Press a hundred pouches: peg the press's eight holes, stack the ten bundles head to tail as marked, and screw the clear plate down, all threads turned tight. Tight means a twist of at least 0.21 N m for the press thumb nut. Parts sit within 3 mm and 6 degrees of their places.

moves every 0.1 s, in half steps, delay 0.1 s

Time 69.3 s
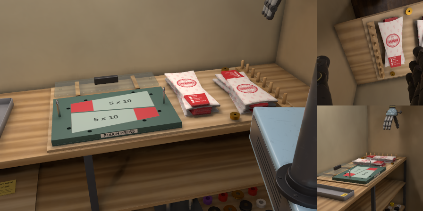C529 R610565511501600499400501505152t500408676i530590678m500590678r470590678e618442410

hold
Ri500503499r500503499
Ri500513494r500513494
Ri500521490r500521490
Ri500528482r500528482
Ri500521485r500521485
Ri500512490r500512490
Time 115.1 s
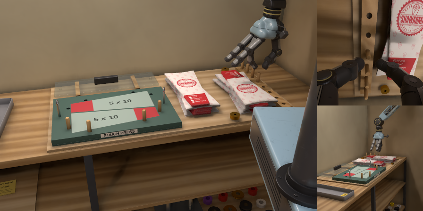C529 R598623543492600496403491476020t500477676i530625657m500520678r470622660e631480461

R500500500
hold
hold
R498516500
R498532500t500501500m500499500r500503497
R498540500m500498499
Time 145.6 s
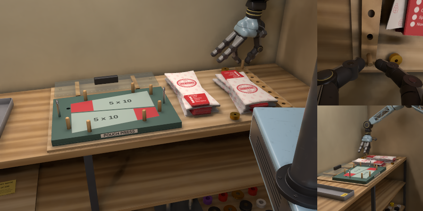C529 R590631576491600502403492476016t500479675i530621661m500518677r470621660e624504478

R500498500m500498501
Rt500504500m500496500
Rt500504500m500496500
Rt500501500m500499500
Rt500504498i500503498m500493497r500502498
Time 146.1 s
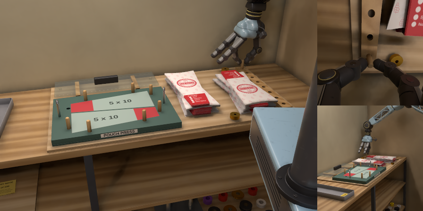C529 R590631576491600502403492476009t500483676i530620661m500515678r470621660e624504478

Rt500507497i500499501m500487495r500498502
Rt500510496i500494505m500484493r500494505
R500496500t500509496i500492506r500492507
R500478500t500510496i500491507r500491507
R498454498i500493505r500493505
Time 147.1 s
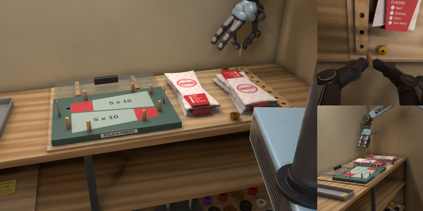C529 R583612573491600503403492476007t500484675i530605671m500514677r470607670e623493473

R379478438i500493504r500493504
R375498436i500494503r500494503
R375500437
R375500436
R375498436i500498500r500497501
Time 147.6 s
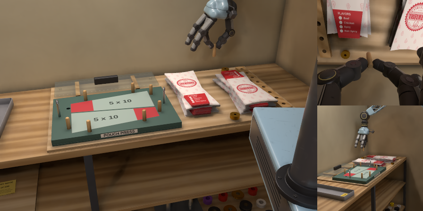C529 R553607557491600503403492476007t500484675i530596676m500514677r470598675e608483467

R375500434
R377500436
R377500436
R377500436
R375498436
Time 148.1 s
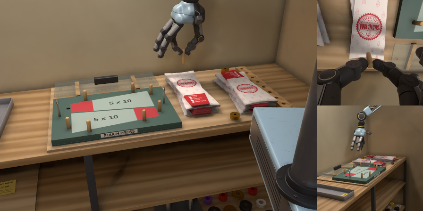C529 R522607541492600503403492476007t500484675i530594676m500514677r470595676e592479462

R377498436
R377500436
R377500436
R375500436
R377500434
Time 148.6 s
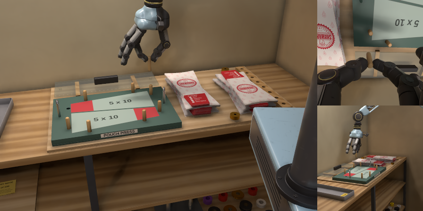C529 R491607525492600503403492476007t500484675i530594676m500514677r470595676e574479458

R377500434
R377498436
R375498436
R377500436
R377500434
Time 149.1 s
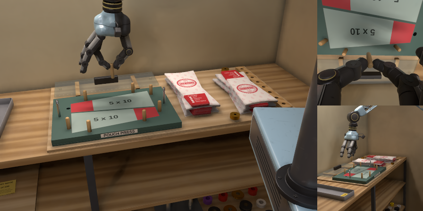C529 R460607509492600503403493476007t500484675i530594676m500514677r470595676e555484453

R379502436
R381514436
R390530443
R421554459
R454572476
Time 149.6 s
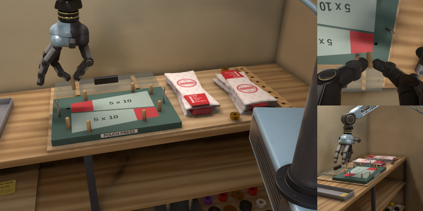C529 R431611494492600503403493476007t500484675i530594676m500514677r470595676e534495446

R483568491
R494550498
R500524500
hold
R502498500500500500500
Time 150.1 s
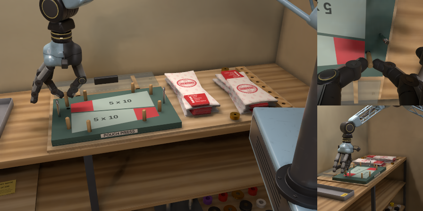C529 R427624492491600503403492476007t500484675i530595676m500514677r470595676e527504447

hold
hold
R502502502t500515493i500502499m500477489r500502499
R504506502t500521490m500469484r500501499
R504510502i500501500m500469483
R502512500r500499500
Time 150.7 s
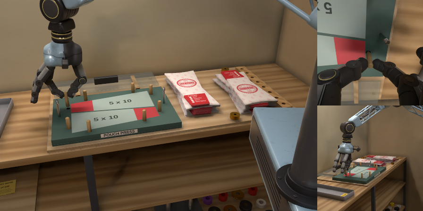C529 R427624492492600503403493476006t500484675i530596675m500513677r470596676e527504447

R502512500i500499501r500499501
R502512500
R502512500
R502512500
R502516498
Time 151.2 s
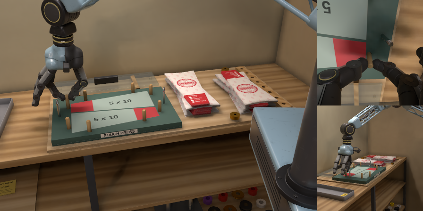C529 R427627492491600503403492476005t500485675i530595676m500513677r470595676e527505447

R502516498
R502518498
R502518500
R502520500
R502518500
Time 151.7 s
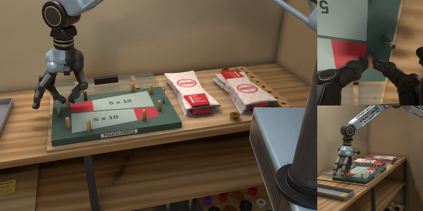C529 R427629492491600503403492476005t500485675i530595676m500513677r470595676e527506448

R502518498
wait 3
R502514500
R502518500
hold
hold
R502508498t500517492m500473487
R502500498t500507498m500488496
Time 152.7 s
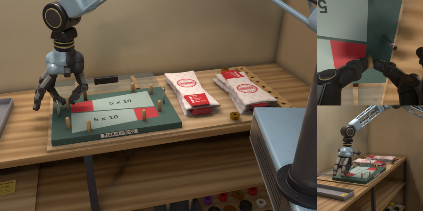C529 R427630492491600503403492476005t500485674i530595676m500514677r470595676e526507448

R502500500t500499500m500499500
R502498500m500501500
hold
R500494498t500500499m500500499
R500478498t500498499m500501499
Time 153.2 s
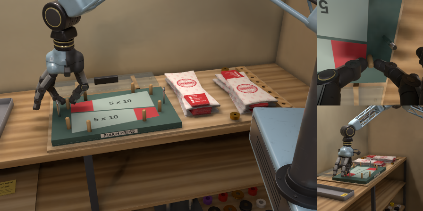C529 R428630492492600503403492476010t500483675i530595676m500516677r470595676e527506448

R500458500t500497499m500502499
R502442500t500497500
R502436500t500497501i500511494m500502501r500511494
R502442500t500497501i500517491m500502501r500519490
R500452500t500497501i500517490m500502501r500520488
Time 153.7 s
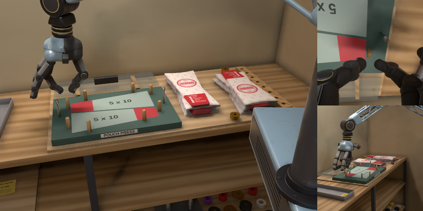C529 R428618492491600503403492476015t500480675i530600674m500519677r470599674e529501446

R500472500i500516489m500502501r500516489
Rt500498501i500514489r500507494
Ri500511491r500507494
hold
Ri500503497
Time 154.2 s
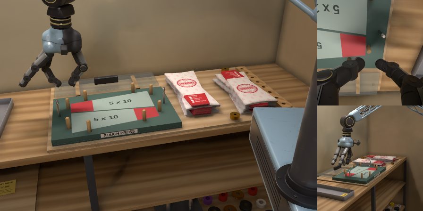C529 R428613492492600503403493476020t500477676i530622659m500521678r470614666e530498445

Rt500496501i500500501m500504501r500504496
Rt500480506i500492507m500520505r500499500
Rt500460507i500479515m500540506r500489507
Rt500442502i500471518m500552503r500481510
Rt500448496i500475514m500545497r500486507
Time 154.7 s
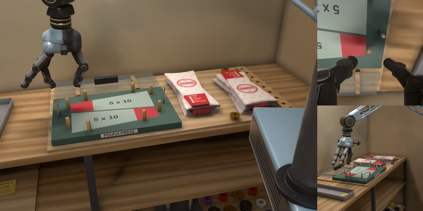C529 R428613492492600503403493476068t500455682i530612667m500546684r470605672e530498445

Rt500465494i500484508m500531494
Rt500482495m500520495r500494502
Rt500489496r500496501
Rt500492497m500506498
R514500503t500499498i500496500m500496499r500495500
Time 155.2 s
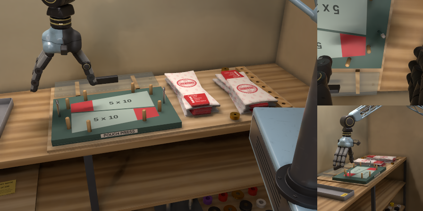C529 R428613492492600503403493476152t500410677i530591678m500590679r470591678e530498445

R538500507t500505499i500492500m500492499r500493500
R569498516t500510500i500490500m500490500r500490500e549462516
R597496520t500511500i500490500m500490500r500490500e567450520
R618498526t500510500i500490500m500489500r500490500
R630500529500502498500t500508500i500489500m500489500r500489500
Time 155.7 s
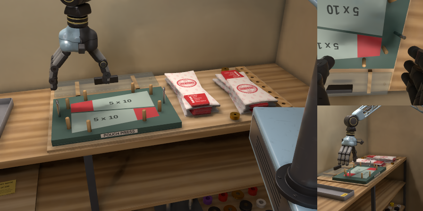C529 R442613495491600503403492476135t500419676i530579678m500578679r470579678e538492448

R636500531498502496500t500507500i500489500m500489500r500489500
R638500531t500506500i500489500m500489500r500489500
R638500531498502496500t500506500i500489500m500489500r500489500
R638498531498502496500t500507499i500488500m500489500r500489500
R636498531498502496500t500508499i500488500m500489500r500489500
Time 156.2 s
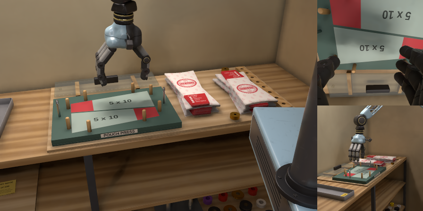C529 R476614503493600503403494477109t500428677i530562678m500561678r470562678e559478450

R638500533496502496500t500509499i500488500m500489500r500488500
R638500531t500509500i500489500m500490500r500488500
R638500529498502496500t500510500i500495500m500495500r500495500
R638498529498502496500t500511500i500495500m500496500r500496500
R638500531498502496500t500511500r500498500
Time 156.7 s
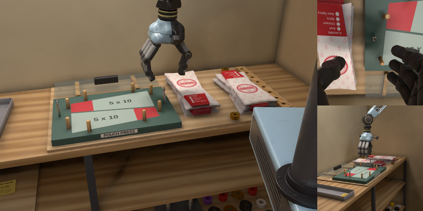C529 R511613510496600502402496479084t500440676i530548678m500548678r470548678e578470451

R638500533498502496500t500510500i500498500
R636500531498502496500t500504500i500496500m500496500r500495500
R636500529498502496500t500501500i500499500m500499500r500499500
R638500531498502496500t500502500
R638500531498502496500i500501500
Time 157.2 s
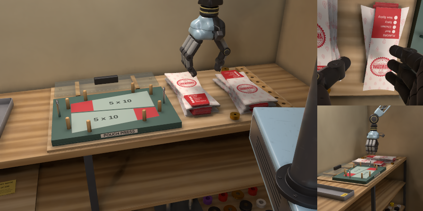C529 R545613518498600500402498480072t500449676i530545678m500545678r470545678e597466450

R636500531498502496500
R624510528t500502500
R602528522
R569542516
R535544509
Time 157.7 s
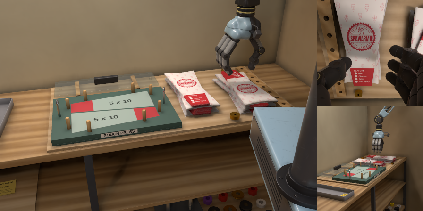C529 R575617525499600499402499481070t500451676i530545678m500545678r470545678e612466451

R514532503
R502516500
hold
hold
hold
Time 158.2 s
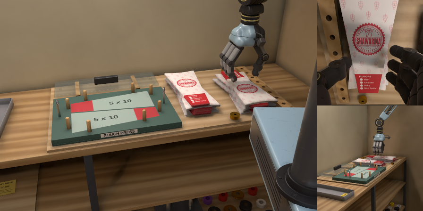C529 R578622525500600499402500481070t500452676i530545678m500545678r470546678e614469454

R502522500500508500500
R502542500500514500500
R502548500
R500536500500504500500
R500518500
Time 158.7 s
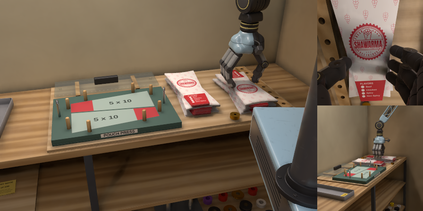C529 R578629525500600499401500487070t500452676i530545678m500545678r470546678e612473458

hold
R500504500
Rt500502500i500498500m500498500r500498500
Rt500505500i500495500m500495500r500495500
hold
Rt500505500i500495500m500495500r500495500
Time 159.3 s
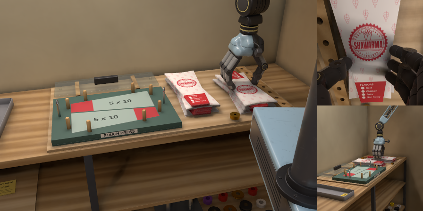C529 R578631526500600499401500488067t500453676i530544678m500544678r470544678e612474459

Rt500505500i500495500m500495500r500495500
Rt500505500i500495500m500495500r500495500
Rt500505500i500495500m500494500r500495500
Rt500501500i500499500m500499500r500499500
Rt500504499i500498499m500498499r500498499
Rt500505499m500498499
